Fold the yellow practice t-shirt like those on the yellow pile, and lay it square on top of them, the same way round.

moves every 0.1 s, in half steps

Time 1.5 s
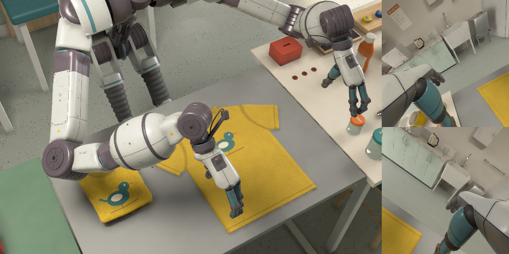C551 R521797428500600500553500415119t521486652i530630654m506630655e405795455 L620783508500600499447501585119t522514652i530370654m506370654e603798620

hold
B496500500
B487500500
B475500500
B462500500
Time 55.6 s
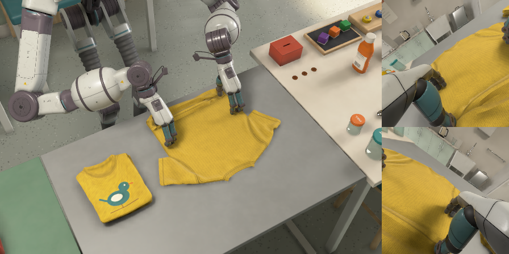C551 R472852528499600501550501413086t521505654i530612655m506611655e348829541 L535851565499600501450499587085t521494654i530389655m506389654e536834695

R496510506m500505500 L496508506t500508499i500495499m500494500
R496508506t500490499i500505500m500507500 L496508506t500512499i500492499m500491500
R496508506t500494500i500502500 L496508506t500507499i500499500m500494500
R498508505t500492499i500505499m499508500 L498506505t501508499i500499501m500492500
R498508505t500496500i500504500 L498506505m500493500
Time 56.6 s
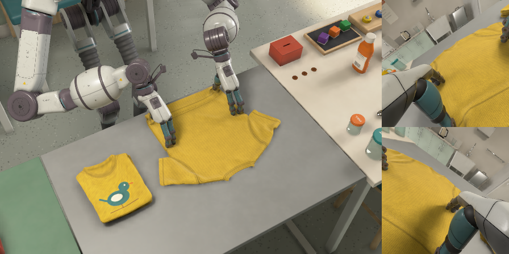C551 R471852531499600501550501413119t522483650i530629654m505633654e347829542 L533851567500600501450499586119t522519650i530372654m506366653e536833698

Rt500500499i500499501m500504500 Lt500499500
R500506500503500501500t500502500m500501500 Lt500496502m500500501
Rt500505501m500498500 Lt500494503i500501501m500502501
Rt500504503m501497500 Lt500494502m500504501
Rt500504502m501495500 Lm500505501
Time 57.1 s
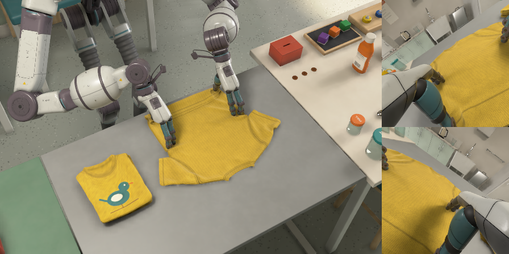C551 R471853531500600501550501413119t522486651i530628654m506636654e347829542 L534851567500600501450499586119t521514652i530371654m506364654e536833698

Rt500504502m500494501 Lt500496501i500505501m500508501
R500506500m500494501 Lt500492502i500508501m500510501
Rt499503500m500494501 Lt500489503i500509501m500510501
Rt499503500m500493501 Lt500493502i500505501
Rt499503500 Li500502500
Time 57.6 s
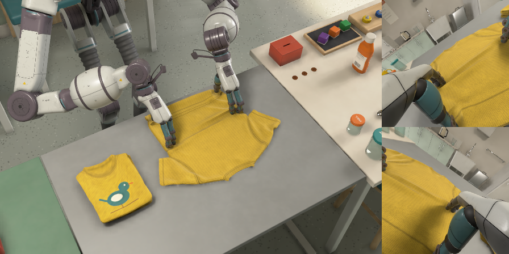C551 R471852531499600501550501413119t522489652i530628654m506631654e347829542 L534851567500600501450499587109t521506654i530380655m506373654e536833698

Rt500503501m500494502 Lt500499500
Rm500494502 Lt499500500i500499499m500502500
Rt500503500 Li500499500
Rt500503500
hold
Lt500501500
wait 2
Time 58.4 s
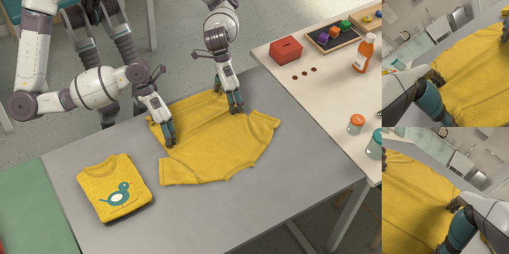C551 R471852530500600500550501413116t522492652i530628654m506628655e347829542 L534851567500600501450499586111t521508654i530380655m506374654e536833698

hold
Rt501501500
Li500499500
hold
hold
hold
Rm500496500
hold
hold
hold
hold
Rm499497501
hold
hold
Rm500498501
hold
hold
hold
hold
hold
Rm500499501
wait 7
Rm500499500
Rm500499500
Rm499500500
Rm500500501
R499508503 L499506503
R496508506e495496498 L497506508
R491508513 L492506515
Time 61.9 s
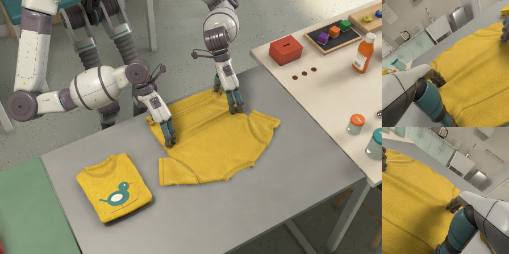C551 R471852531500600500550501413115t522493652i530628654m506629655e347829542 L533851568500600501450499587111t521508654i530378655m506374654e536833698

R488508521m500499500 L488506521
R485508528 L486506525
R483506529m500496500 L485506528
R483506529m500495500 L483506529
R483506529 L483506529
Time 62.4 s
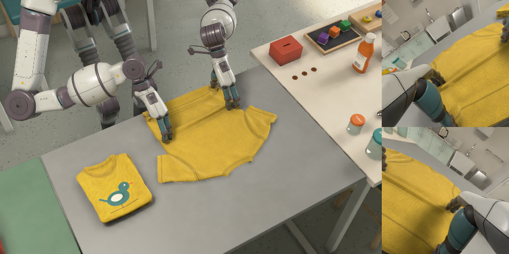C551 R467852537500600501550501413115t522494652i530628654m506630654e344830544 L530851574500600501450499587111t521508654i530378655m506374654e535832704

R484506530t499500500m500496501 L484506530
R484506530501500502500 L484506530
R484506530 L484506530
R484506530m500496501e487502506 L483506529
R484506530 L483504529
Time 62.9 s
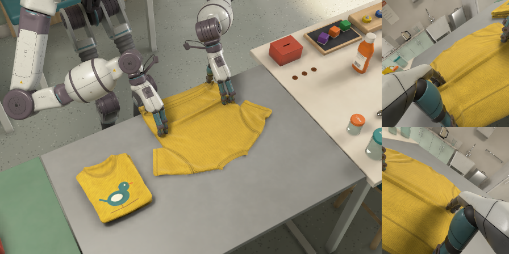C551 R463852544500600500550501413115t522494652i530628654m506629654e341831546 L526851581500600500450500587112t521508654i530378655m506374654e533831712

R484506530 L484504530
R483506529t500497501 L484504530
R483506529t500495500 L484504530t500502500i500495500m500500501
R485506528t500496500 L485504528t500504499i500494499m500497501
R487506527 L486504525i500494499
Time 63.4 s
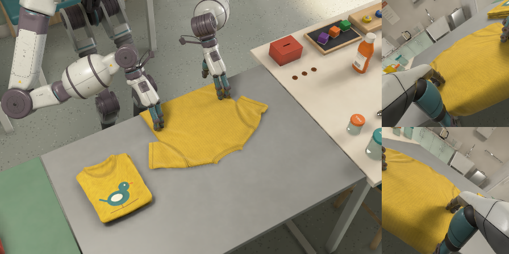C551 R459852551500600500550500413119t521489653i530628654m506628654e338832549 L522851588500600500450500587117t521510653i530373654m506371654e532829720

R488506521 L488504520i500498499
R490506516m501497501 L492504515
R494506510 L496504509i500501500m500503500
Lm500504501
R499506503
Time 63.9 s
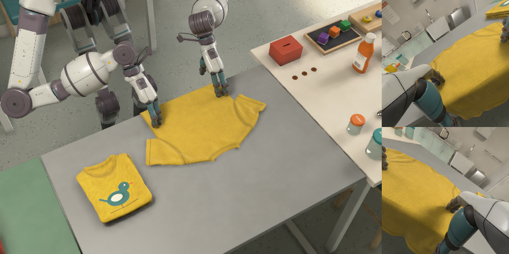C551 R457852555500600500550500413119t521488652i530628654m506629654e337833550 L520851591500600500450500587119t521512652i530372654m506369654e531828723

Rm500496501 Lm500505501
hold
hold
Lm500505500
Rm500495501
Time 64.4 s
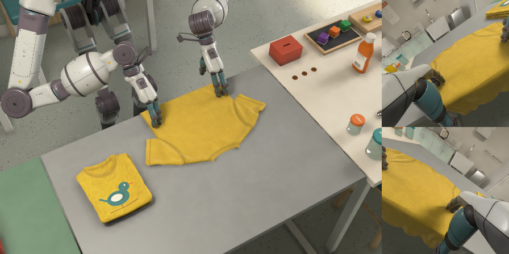C551 R457852555500600500550500413119t521488652i530628654m506629654e337833550 L520851591500600500450500587119t521512652i530372654m506371654e531828723

hold
hold
Rm499495501
Lm499502501
hold
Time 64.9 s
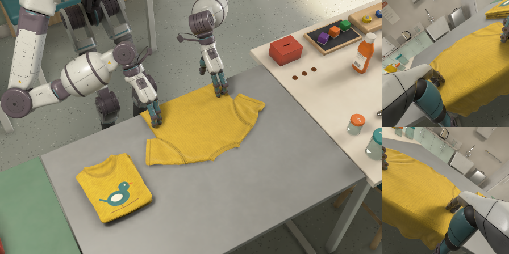C551 R457852555500600500550500413119t521488652i530628654m506628655e337833550 L520851591500600501450500587119t521512652i530372654m506373654e531828723

hold
Lm500502501
hold
hold
Lm500501501
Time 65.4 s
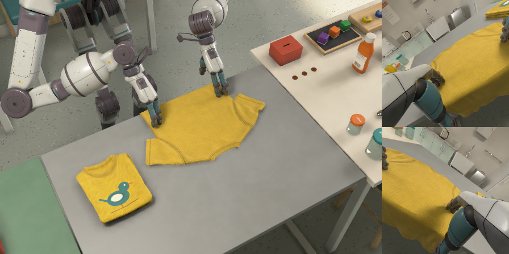C551 R457852555500600500550500413119t521488652i530628654m505628655e337833550 L520851591500600500450500587119t521512652i530372654m506372655e531828723

Rm500495500
hold
hold
Rm501497501
Rm501498501
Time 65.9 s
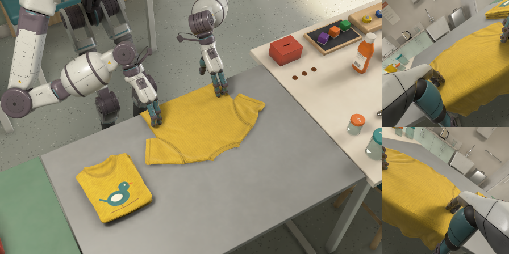C551 R457852555500600500550500413119t521488652i530628654m506627654e337833550 L520851591500600500450500587119t521512652i530372654m506372655e531828723

hold
Rm500498501
Lm500501500
Rm500499501 Lm500501500
Lm500500499
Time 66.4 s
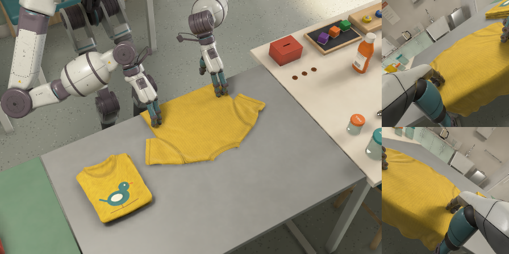C551 R457852555500600500550500413119t521488652i530628654m506627655e337833550 L520851592500600500450500587119t521512652i530372654m506372654e531828723

Lm500500501
Lt500498501i500501501m500502501
Rm500500501 L500498500t500499501m500501501
L502488499i500502501
L507476492t500498500i500503500m500503499
L512466483t500495502i500503501m500501500
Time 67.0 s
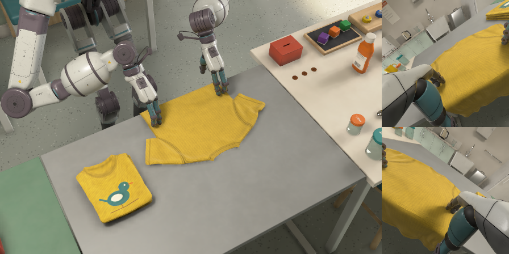C551 R457852555500600500550500413119t521488652i530628654m506627655e337833550 L520848591500600501450499587114t521509653i530375655m506374654e532828721

Rm501500500 L520470470t500485503i500508502m500504500
L529482459503500501500t500496500i500502500m500502500
Rm501501500 L541494444504500503500t500499499i500504499m500504500e526506436
R500506500e497496495 L551498427504500503500t500502499i500499499m500505500e526506422
L560498414504500503500t500498499i500503499m500508500
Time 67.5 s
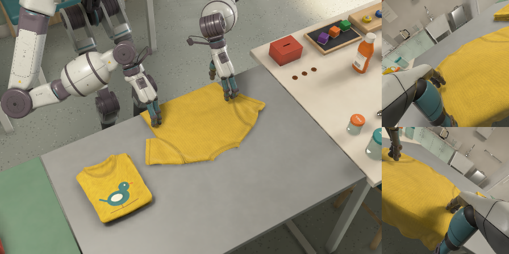C551 R457852555499600500550500413119t521488652i530628654m506628655e337833550 L530844577498600504450496587102t521502654i530380655m506380655e538829706

L561498409504500503500t500496500i500504500m500505500
L560498414503500501500t500496500i500507500m500505500
Rm500501500 L553498424t500495500i500504500m500505500
L544504440500500500500i500503500m500505500
L533512454t500496500i500503500m500505500
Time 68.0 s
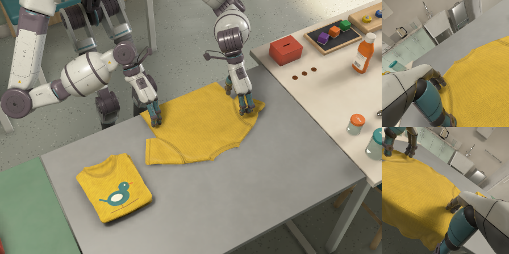C551 R457852555499600500550500413119t521488652i530628654m506628654e337833550 L544844558496600507450492586087t522495653i530387655m506389655e542830684

L522522469t500496500i500503500m500505500
L514530479t500496500i500504500m500504500
L509528487i500503500
Rt500501501i500499501m500500501 L504524491i500500499
R500498500t500501500 L503514496t500491500i500504500m500504500
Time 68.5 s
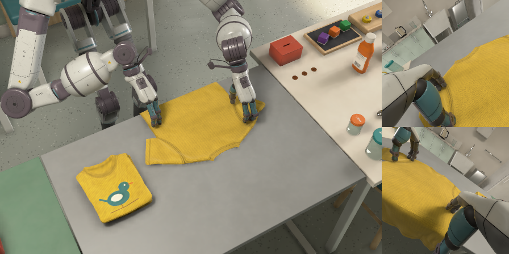C551 R457852555499600500550500413119t521489653i530628654m506628655e337833550 L547850553496600506450493586078t522491653i530392654m506394654e541831681

R501488497t500502501 L502508499t500499500i500501500m500501500
R504476491i500498501m500501500 Li500502500m500499500
R509464482t500509502i500497501m500498500
R516468470t500501500i500501499m500500499 Lt500502500
R524484454t500503500i500498500m500497500e519486475 Lm500498500
